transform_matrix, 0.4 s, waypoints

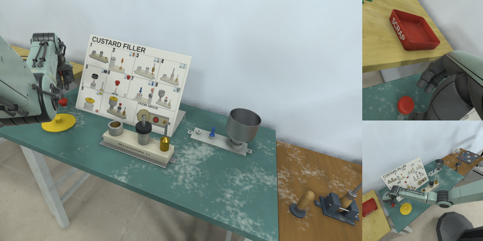R 629 508 76, 0 0 -100, 79 61 0, 51, tips 20 21 148, 31 91 150, 8 91 150, -13 49 80. Camera 56 -210 545, 78 23 -58, 36 -93 11
matrix: -0.611 0.792 0.001 0.629 0.792 0.611 0.000 0.508 -0.001 0.001 -1.000 0.076; gripper: 0.051; thumb: 0.020 0.021 0.148; index: 0.031 0.091 0.150; middle: 0.008 0.091 0.150; ring: -0.013 0.049 0.080

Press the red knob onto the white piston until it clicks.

matrix: -0.610 0.793 0.001 0.627 0.793 0.610 0.001 0.512 0.000 0.002 -1.000 0.056; gripper: 0.050; thumb: 0.020 0.021 0.149; ring: -0.013 0.049 0.079
